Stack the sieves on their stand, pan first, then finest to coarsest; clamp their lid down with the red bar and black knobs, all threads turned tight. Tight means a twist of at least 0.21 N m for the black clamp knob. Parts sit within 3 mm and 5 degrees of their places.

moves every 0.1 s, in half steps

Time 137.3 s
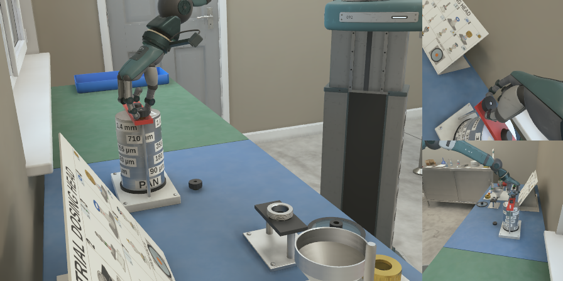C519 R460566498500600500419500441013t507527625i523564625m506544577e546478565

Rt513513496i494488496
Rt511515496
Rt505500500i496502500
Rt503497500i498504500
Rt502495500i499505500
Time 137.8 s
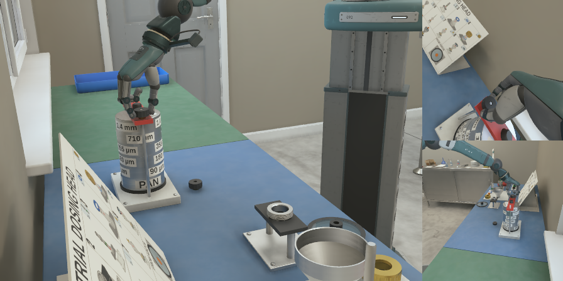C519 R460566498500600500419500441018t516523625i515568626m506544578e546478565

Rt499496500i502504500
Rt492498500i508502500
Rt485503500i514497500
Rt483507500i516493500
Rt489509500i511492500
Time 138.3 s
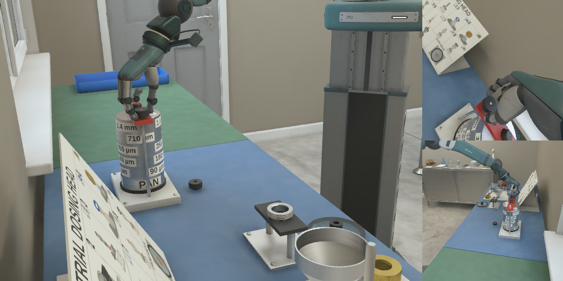C519 R460566498500600500419500441019t503522625i529568626m506544578e546478565

Rt498511500i502490499
Rt507514499i494487497
Rt510515498i491486496
Rt512509499i494491497
Ri494491497
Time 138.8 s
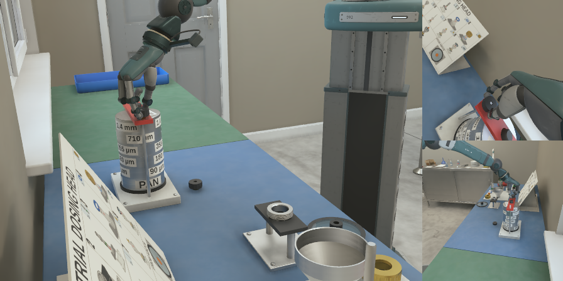C519 R460566498500600500419500441007t500531625i529559625m506544578e546478565

Rt513509498i494491496
Rt513510497i494491496
Rt513511497i493491496
Rt513512497i493490496
Rt512513496i493489496
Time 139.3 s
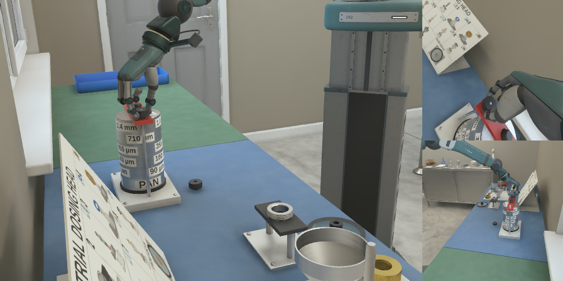C519 R460566498500600500419500441014t509526625i522564625m506544578e546478565

Rt511515496i495488496
Rt509515496
Rt504499500i498503500
Rt502495499i499506500
Rt501495500
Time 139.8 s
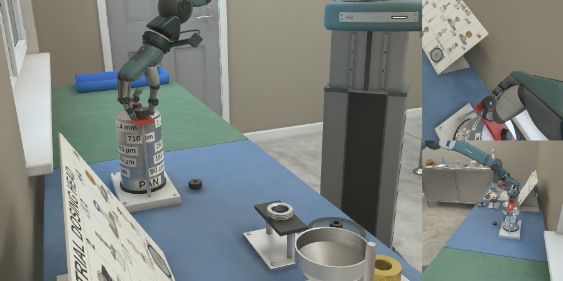C519 R460566498500600500419500441018t517523625i515568625m506544578e546478565

Rt495497500i505503500
Rt487501500i512499500
Rt482506500i516495500
Rt485508500i514493500
Rt494510499i505491499
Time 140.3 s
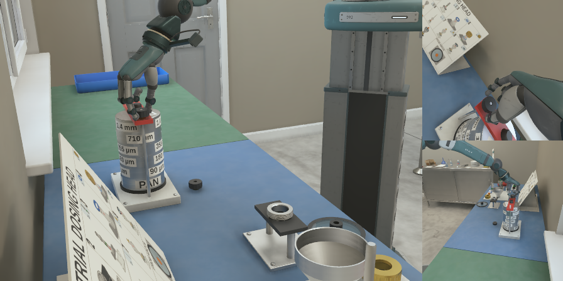C519 R460566498500600500419500441016t500524625i531566626m506544578e546478565

Rt504513499i497488498
Rt510515498i492486496
Rt513510500
Ri494491497
Rt513509499i494491497
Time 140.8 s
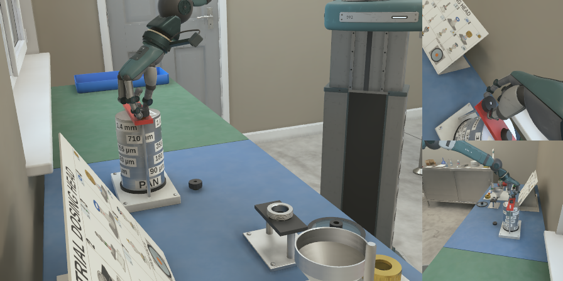C519 R460566498500600500419500441007t501530625i529560625m506544578e546478565

Rt512510498i493491496
Rt513510497i493491496
Rt513511497i493490496
Rt513512496i494489496
Rt512514496i495489496
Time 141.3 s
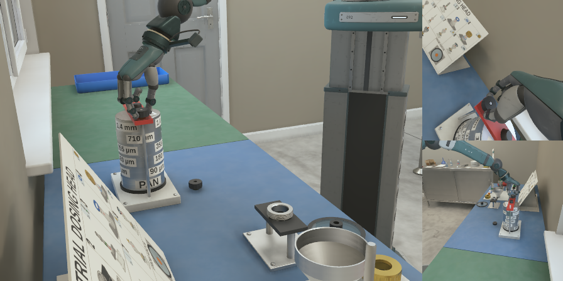C519 R460566498500600500419500441014t509525625i521564625m506544578e546478565

Ri496488496
Rt504499500i497502500
Rt502496500i499505500
Rt501495500i500506500
Rt497497500i503504500
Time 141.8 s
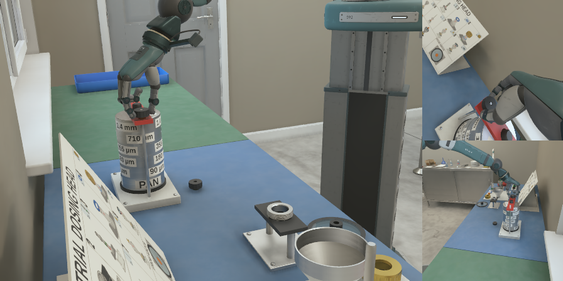C519 R460566498500600500419500441020t515522625i516569625m506544578e546478565

Rt491500500i509500500
Rt485504500i514496500
Rt485507500i514493500
Rt492508500i508492500
Rt501511499i499490498
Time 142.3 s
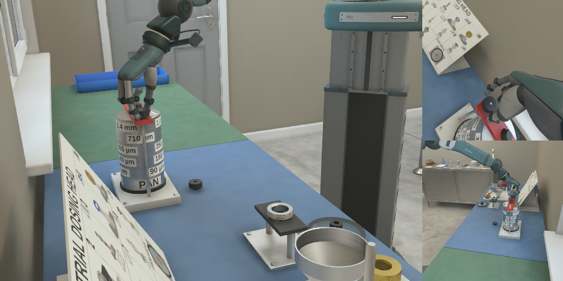C519 R460566498500600500419500441014t498526625i533565626m506544578e546478565

Rt509514499i493486497
Rt510514498i492486496
Rt511509499i494490497
Rt511509499
Ri495491497
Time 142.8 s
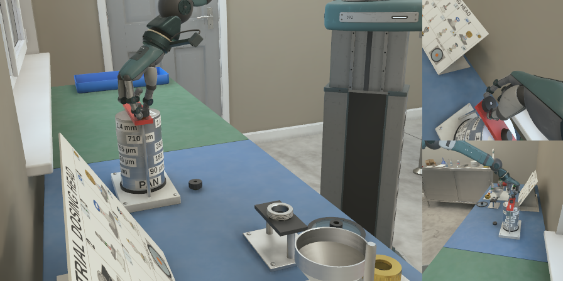C519 R460566498500600500419500441008t502529625i529559625m506544578e546478565

Rt510510499i495491497
Rt510511499
Ri495491496
Rt510511498i495491496
Rt510511498
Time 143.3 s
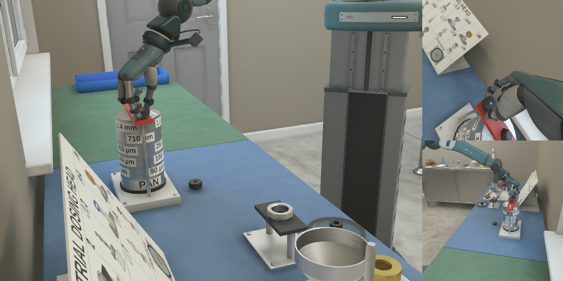C519 R460566498500600500419500441010t504528625i528561625m506544578e546478565

hold
Rt504511498i497492497
Rt499503499i501500499
Rt496497499i504505500
Rt498496500i502506501
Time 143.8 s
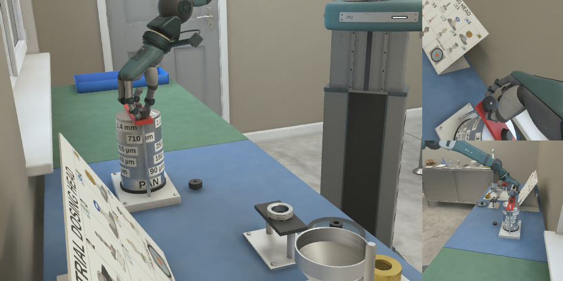C519 R460566498500600500419500441013t503526624i528563625m506544578e546478565

Rt503495500i497506501
Rt509495500i491505500
Rt512496500i488504500
Rt499500500i501500500
Rt501500500i498501500m500500498
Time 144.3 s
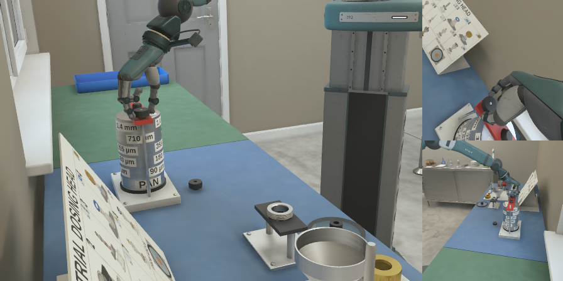C519 R460566498500600500419500441022t511521625i520571626m506544578e546478565

Rt504500500i496502500m500499497
Rm500499497
Rt504507500i495497500
Rt502506500i498495500
Rt501506500i499494500
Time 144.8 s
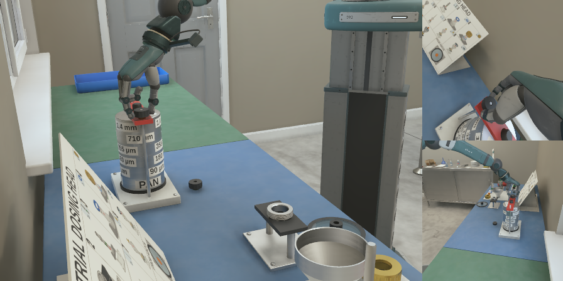C519 R460566498500600500419501441018t515524625i515570626m506543574e546478565

Rt501500500i500493500
Rt500503499i500497499
Rt501509498i501493498m500500498
Rt501515496i502489496m500500497
Rt501516496i502487496m500500497
Rm500500497
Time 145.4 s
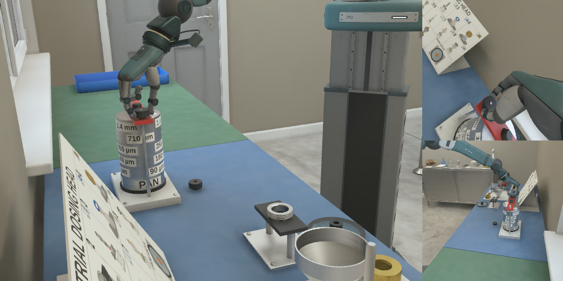C519 R460566498500600500419501441015t515525624i515567625m506543571e546478565

Rm500500497
Rm500500497
Rm500500497
hold
Rm500500497
hold
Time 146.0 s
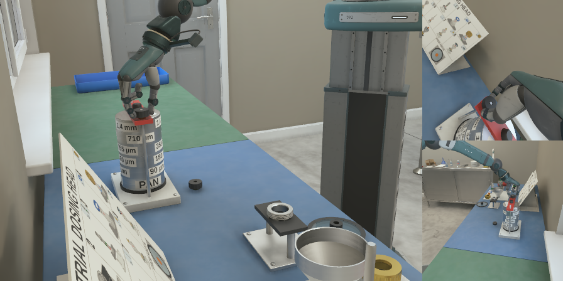C519 R460566498500600500419501441015t515525624i515567625m507544566e546478565

Rm500500497
hold
hold
Rm500501499
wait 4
Rt501508498i501492498m500500501
Rt500497500i500503500m500500502
Rt498495500i501505500m500500503
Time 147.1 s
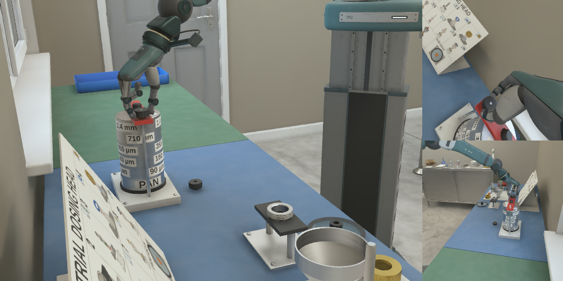C519 R460566498500600500419500441018t515523624i515568625m507544565e546478565

Rt493498500i507503500m500500503
Rt486502500i513498500
Rt484507500i516493500m500500502
Rt488509500i511492500
Rt497510500i503491499m500500502
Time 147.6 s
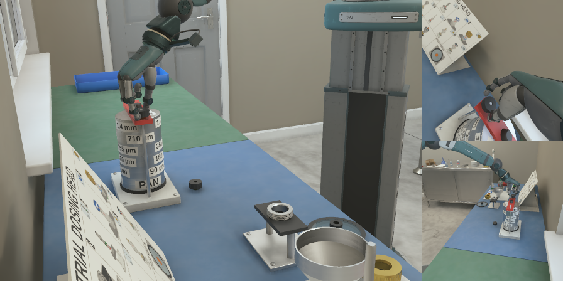C519 R460566498500600500419500441011t497528625i533563625m507544568e546478565

Rt506513499i495488497
Rt511514499i492486496
Rt513509500i494490498
Ri494491497m500500501
Rt513509498i493491496
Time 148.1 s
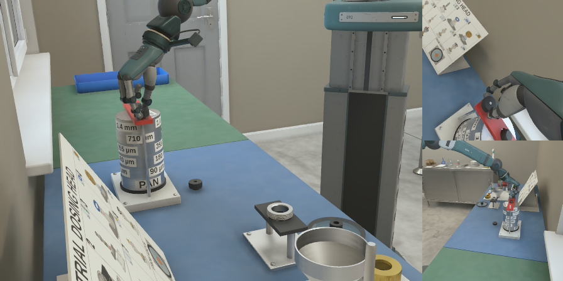C519 R460566498500600500419500441007t501530625i529559625m506544570e546478565

Rt513510498i492491496
Rt514511497i492491496
Rt515512497i493490496
Rt514513496i493489496
Rt513515496
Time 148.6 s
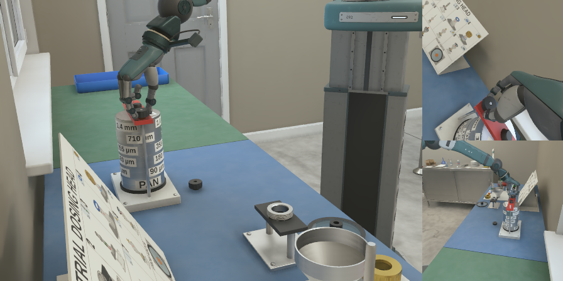C519 R460566498500600500419500441015t510525625i519565626m506544570e546478565

Rt511516496i497487496
Rt505500500i497502500
Rt504497499i498505500
Rt503496499i499505500
Rt497497499i504503499
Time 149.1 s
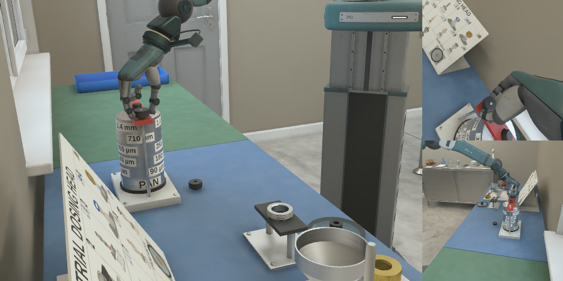C519 R460566497500600500419500441021t517522624i515570626m507544570e546478565

Rt488500500i511500500
Rt482506500i516495500
Rt483509500i515492500
Rt492510500i507491499
Rt503512500i498489498
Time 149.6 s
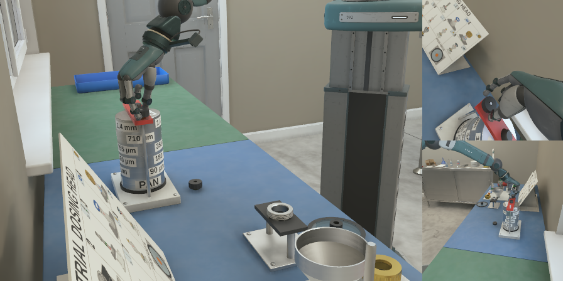C519 R460566498500600500419500441009t497530625i533562625m507544570e546478565

Rt510514499i492486497
Rt513510500
Rt512509499i494491497
Rt513508499i494491496
Rt513509498i493491496
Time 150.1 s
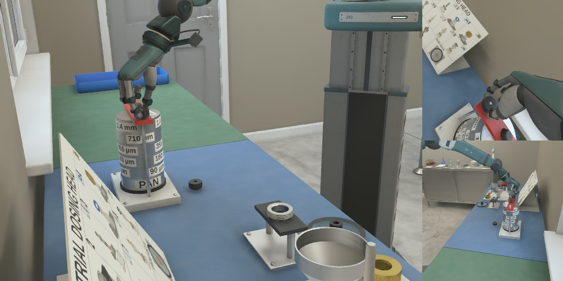C519 R460566498500600500419500441008t502530625i529560625m507544570e546478565

Rt513510497i492491495
Rt514511497i492491496
Rt514513496i493490496
Rt513514496i494489496
Rt512515496
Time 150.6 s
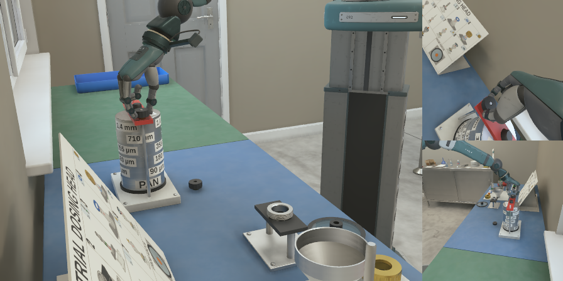C519 R460566498500600500419500441015t512525625i517565625m507544570e546478565

Rt506500500i496502500
Rt504498499i498504500
Rt503496499i499505500
Rt499497500i501504500
Rt491499500i508501500
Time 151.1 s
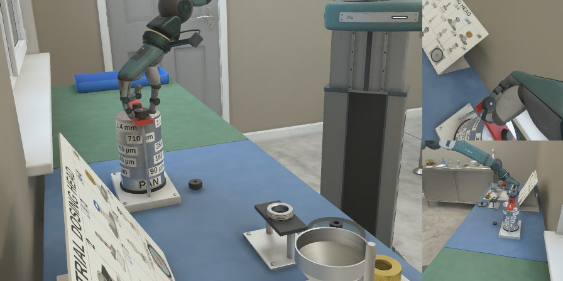C519 R460566497500600500419500441022t516521624i515571625m507544570e546478565

Rt484504500i515497500
Rt482508500i517492500
Rt489509500i511491500
Rt499511500i502490499
Rt508514499i494487497
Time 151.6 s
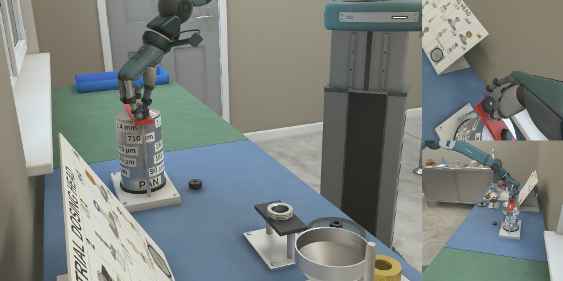C519 R460566498500600500419501441006t498531625i532560625m507544570e546478565

Rt511514499i491486496
Rt512509500i493491497
Rt513508500
Rt513509499i494491496
Rt513510498i494491496
